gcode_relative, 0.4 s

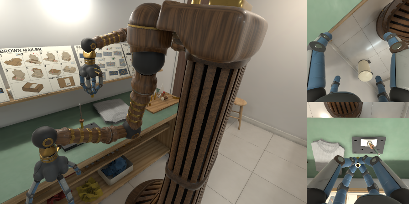R 563 135 327, 0 -1 -100, 81 59 -1, 10, tips 0 -15 178, 15 0 179, 0 15 178, -15 0 179. L 305 550 66, 0 0 -100, 0 -100 0, 195, tips 0 110 179, 110 0 179, 0 -110 179, -110 0 179. Base. Camera -283 774 791, 47 -76 -45, -82 -56 10

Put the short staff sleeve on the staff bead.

T1 G91 G1 X5.5 Y68.7 Z5.6 A0.0 B0.0 C0.0 S0.0
T2 G91 G1 X-0.1 Y0.3 Z-0.2
